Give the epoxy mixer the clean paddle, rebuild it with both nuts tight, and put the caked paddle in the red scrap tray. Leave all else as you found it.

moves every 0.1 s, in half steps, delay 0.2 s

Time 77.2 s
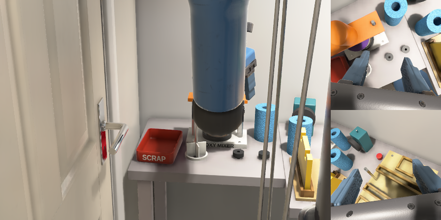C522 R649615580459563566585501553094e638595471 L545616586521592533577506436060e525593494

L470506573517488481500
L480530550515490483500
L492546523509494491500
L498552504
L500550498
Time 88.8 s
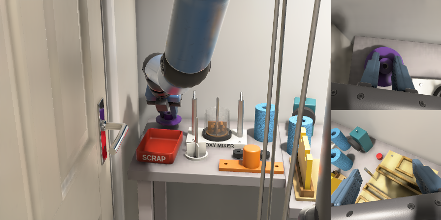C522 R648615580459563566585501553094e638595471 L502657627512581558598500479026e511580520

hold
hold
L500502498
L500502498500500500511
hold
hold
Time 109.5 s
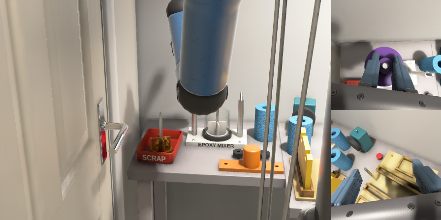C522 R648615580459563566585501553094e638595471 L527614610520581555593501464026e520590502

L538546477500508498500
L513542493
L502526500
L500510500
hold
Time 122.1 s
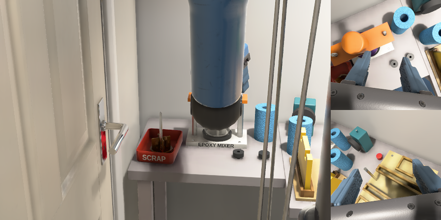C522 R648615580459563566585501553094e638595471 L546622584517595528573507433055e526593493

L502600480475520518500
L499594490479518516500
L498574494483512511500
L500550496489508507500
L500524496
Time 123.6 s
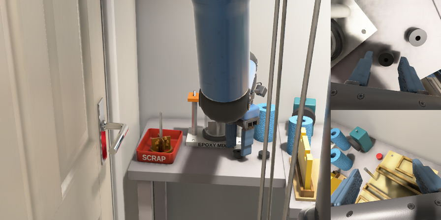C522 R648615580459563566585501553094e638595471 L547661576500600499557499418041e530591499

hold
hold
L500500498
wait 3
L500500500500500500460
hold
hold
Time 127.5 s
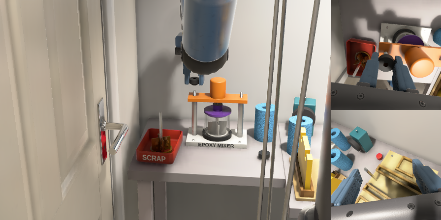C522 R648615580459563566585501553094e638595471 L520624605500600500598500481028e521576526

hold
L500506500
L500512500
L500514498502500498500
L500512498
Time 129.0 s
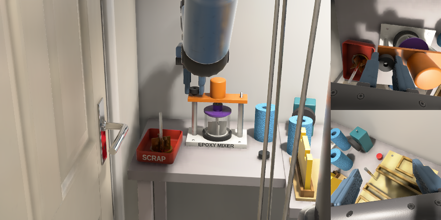C522 R648615580459563566585501553094e638595471 L520629604500600500598500481028e521577525

L500504500500546500500
L500504500500594500500
L500504500500610500500
L500504500500610500500
L500504500500610500500
L500504500500610500500
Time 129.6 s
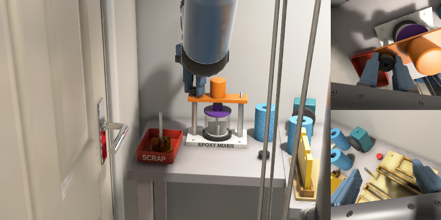C522 R648615580459563566585501553094e638595471 L520629604500600500566500425028e521577525

L500504500500612500500
L500504500500612500500
L500504500500612500500
L500504500500610500500
L500504500500610500500
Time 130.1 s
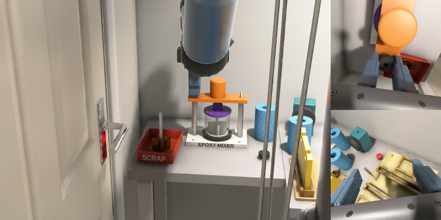C522 R648615580459563566585501553094e638595471 L520629604500600500468500405028e521577525

L500504500500610500500
L500504500500610500500
L500504500500612500500
L500504500500612500500
L500504500500610500500
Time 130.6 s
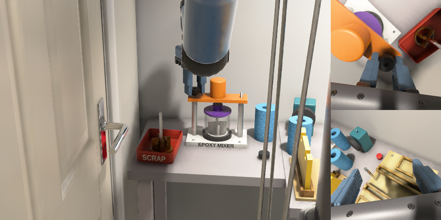C522 R648615580459563566585501553094e638595471 L520629604500600500402500479028e521577525

L500504500500612500500
L500504500500612500500
L500504500500610500500
L500504500500610500500
L500504500500612500500
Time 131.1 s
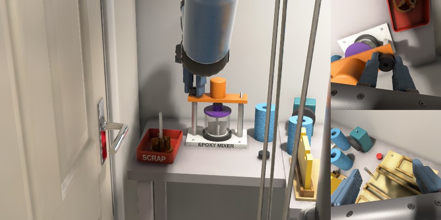C522 R648615580459563566585501553094e638595471 L520629604500600500433500574028e521577525

L500504500500612500500
L500504500500610500500
L500504500500612500500
L500504500500612500500
L500504500500610500500
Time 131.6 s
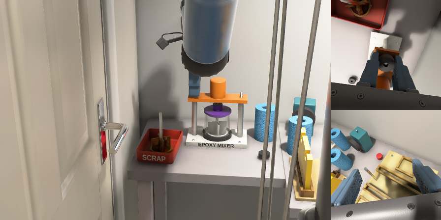C522 R648615580459563566585501553094e638595471 L520629604500600500531500595028e521577525

L500504500500610500500
L500504500500604500500
L500504500500566500500
hold
hold
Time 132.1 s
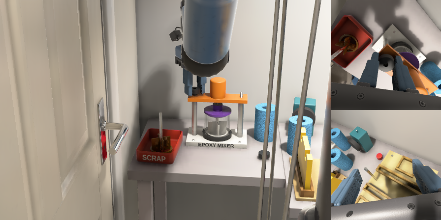C522 R648615580459563566585501553094e638595471 L520629604500600500596500527028e521577525

hold
L500504500500500500510
hold
hold
hold
hold
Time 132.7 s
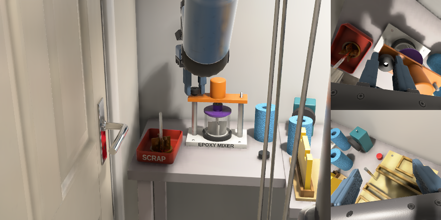C522 R648615580459563566585501553094e638595471 L520630604500600500597500523038e521577525

hold
L500498498500476500500
L500498498500432500500
L500500500500400500500
L500500500500392500500
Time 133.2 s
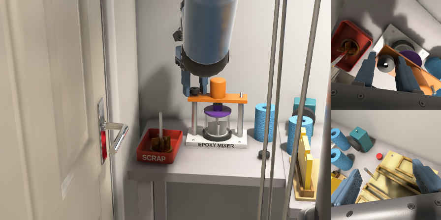C522 R648615580459563566585501553094e638595471 L520630604500600500589500546038e521577525

L500498500500390500500
L500498500500390500500
L500500500500390500500
L500500500500390500500
L500498500500392500500
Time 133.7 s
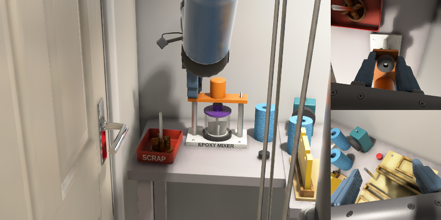C522 R648615580459563566585501553094e638595471 L520630605500600500505500600038e521577525

L500498500500392500500
L500498500500390500500
L500500500500390500500
L500500498500390500500
L500498498500390500500
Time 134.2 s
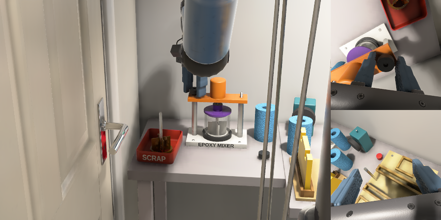C522 R648615580459563566585501553094e638595471 L520629605500600500416500554038e522577525

L500498500500390500500
L500500500500392500500
L500500500500390500500
L500498500500390500500
L500498500502390500500
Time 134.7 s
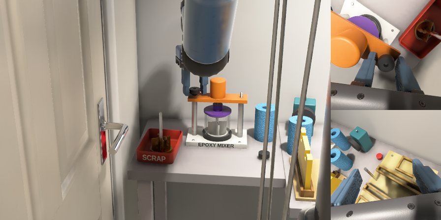C522 R648615580459563566585501553094e638595471 L520629605500600500411500455038e522577525

L500500498502390500500
L500500498500390498500
L500498500500392498500
L500498500500390500500
L500498500500390500500
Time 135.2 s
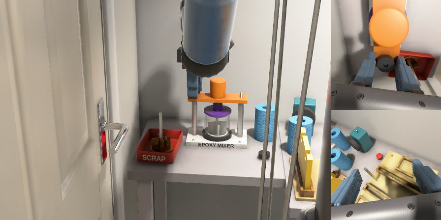C522 R648615580459563566585501553094e638595471 L520629605500600500484500401038e521577525

L500500500500390500500
L500500500500390500500
L500498500500392500500
L500498498500392500500
L500498498500416500500
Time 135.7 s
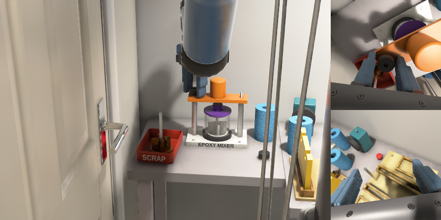C522 R648615580459563566585501553094e638595471 L520629605500600500584500445038e521577525

L500500500500460500500
hold
hold
L500498500500500500462
hold
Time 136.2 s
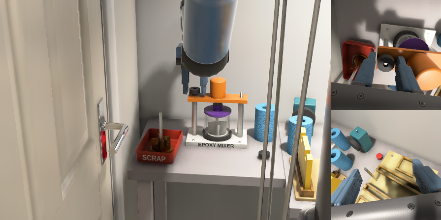C522 R648615580459563566585501553094e638595471 L520629605500600500598500481038e521577525

hold
L500500498
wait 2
L500500498500548500500
L500500498500594500500
L500500498500608500500
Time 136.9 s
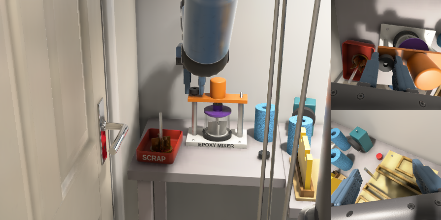C522 R648615580459563566585501553094e638595471 L520629605500600500597500476027e521577525

L500500498500608500500
L500500500500608500500
L500500500500610500500
L500500500500610500500
L500500500500610500500
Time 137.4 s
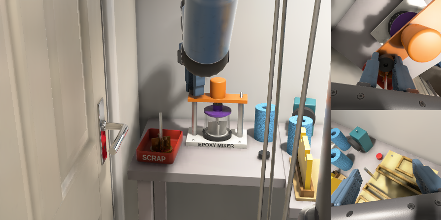C522 R648615580459563566585501553094e638595471 L520629605500600500530500405027e521577525

L500500500500610500500
L500500500500610500500
L500500500500610500500
L500500500500610500500
L500500500500610500500
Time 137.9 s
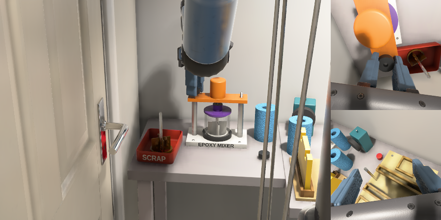C522 R648615580459563566585501553094e638595471 L520629604500600500432500426027e521577525

L500500500500610500500
L500500502500610500500
L500500502500610500500
L500500502500610500500
L500500502500610500500
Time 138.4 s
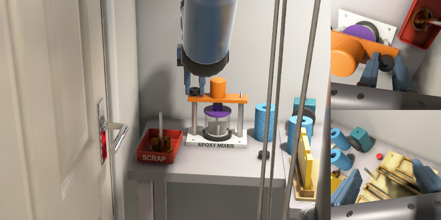C522 R648615580459563566585501553094e638595471 L520629604500600500402500522027e521577525

L502500502500608500500
L502500500500608500500
L502500500500610500500
L502500500500610500500
L502500500500610500500
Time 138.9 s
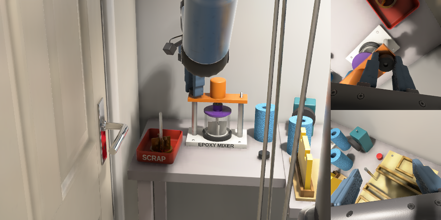C522 R648615580459563566585501553094e638595471 L519629604500600500470500595027e521577525

L502500500500610500500
L502500500500610500500
L502500500500610500500
L502500500500610500500
L502500500500602500500
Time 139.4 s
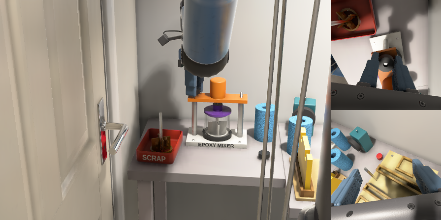C522 R648615580459563566585501553094e638595471 L520629605500600500568500574027e521577525

L502500498500564500500
L502500498500522500500
hold
hold
L502500498500500500511
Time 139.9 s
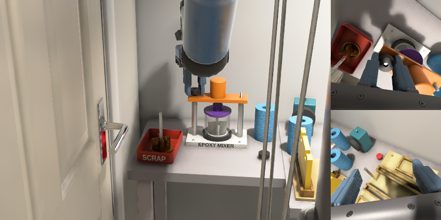C522 R648615580459563566585501553094e638595471 L520629605500600500597500523027e521577525

hold
hold
hold
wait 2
L498500500500474500500
L498500500500430500500
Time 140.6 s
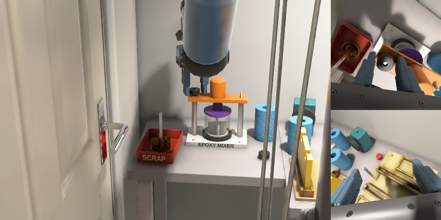C522 R649615580459563566585501552094e638595471 L520629604500600500597500523038e522577525

L498498500500400500500
L500498500500392500500
L500500500500392500500
L500500500500390500500
L500498500500390500500
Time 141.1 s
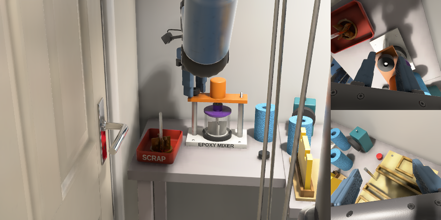C522 R648615580459563566585501553094e638595471 L520629605500600500555500584038e521577525

L500498500500390500500
L500500500500390500500
L500500500500390500500
L500500498500392500500
L500500498500392500500
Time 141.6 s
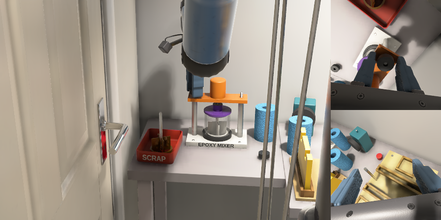C522 R648615580459563566585501553094e638595471 L520629605500600500454500589038e521577525

L500500500500390500500
L500498500500390498500
L500498500500390498500
L500500500500390500500
L500500500500390500500
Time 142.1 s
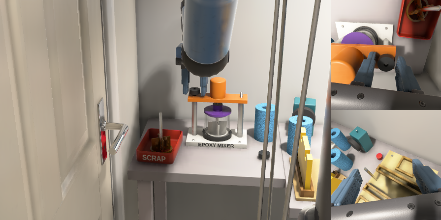C522 R648615580459563566585501553094e638595471 L520629605500600500400500505038e521577525

L500500498500392500500
L500500498500392500500
L500498500500390500500
L500498500500390500500
L500500500500390500500
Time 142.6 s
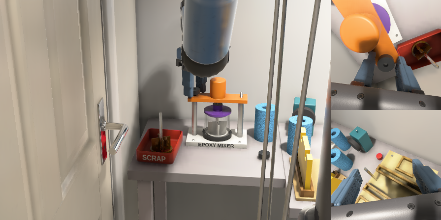C522 R648615580459563566585501553094e638595471 L520629604500600500445500416038e521577525

L500500500500390500500
L500498500500390500500
L500500498500392500500
L500500498502392500500
L500500500502390500500
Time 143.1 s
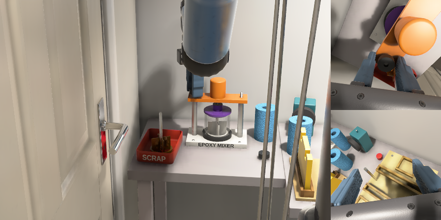C522 R648615580459563566585501553094e638595471 L520629605500600500545500411038e521577525

L500498500500390500500
L500498500500416500500
L500500500500460500500
hold
hold
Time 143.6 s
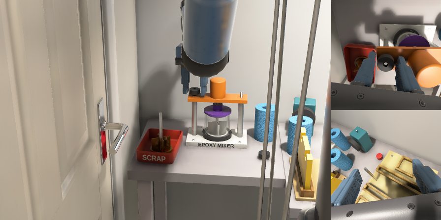C522 R648615580459563566585501553094e638595471 L520629605500600500598500479038e522577525

L500498500500500500462
hold
hold
hold
hold
hold
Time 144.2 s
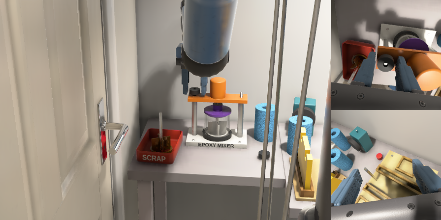C522 R648615580459563566585501553094e638595471 L520629605500600500598500481028e521577525

hold
hold
L500500498500548500500
L500500498500594500500
L500500498500608500500
L500500498500610500500
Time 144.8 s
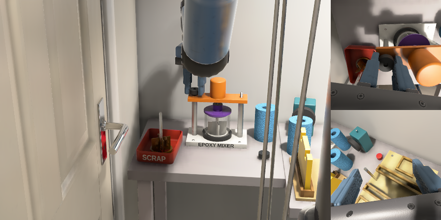C522 R648615580459563566585501553094e638595471 L520629605500600500586500449027e521577525

L500500500500610500500
L500500500500608500500
L500500500500610500500
L500500500500610500500
L500500500500610500500
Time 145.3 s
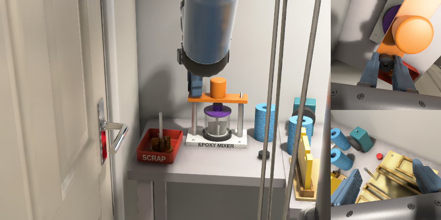C522 R648615580459563566585501553094e638595471 L520629604500600500498500400027e521577525

L500500500500610500500
L500500500500608500500
L500500500500608500500
L500500500500610500500
L500500500500610500500
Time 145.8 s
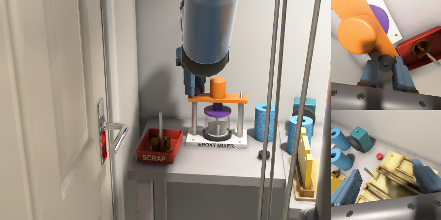C522 R648615580459563566585501553094e638595471 L520629604500600500419500442027e521577525

L500500500500610500500
L500500500500610500500
L500500500502610500500
L500500500502610500500
L502500500500610500500
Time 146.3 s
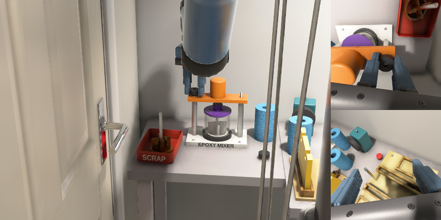C522 R648615580459563566585501553094e638595471 L520629604500600500414500551027e521577525

L502500500500610500500
L502500500500610500500
L502500500500610500500
L502500500500610500500
L502500500500610500500
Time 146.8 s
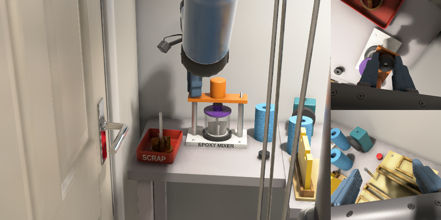C522 R648615580459563566585501553094e638595471 L520629604500600500501500600027e521577525

L502500500500610500500
L502500500500610500500
L502500500500610500500
L502500500500602500500
L502500498500562500500
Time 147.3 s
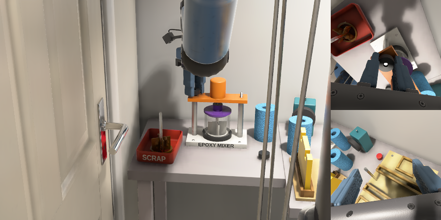C522 R648615580459563566585501553094e638595471 L520630605500600500587500549027e521577525

L502500498500522500500
hold
hold
L502500498500498500511
hold
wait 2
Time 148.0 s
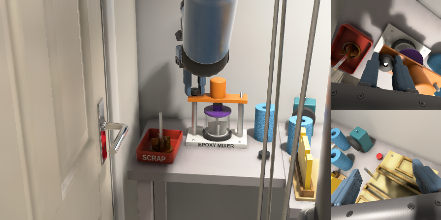C522 R648615580459563566585501553094e638595471 L520630605500600500597500523027e522577525

hold
hold
L498500500500492500500
L498500500500454500500
L498498500500412500500
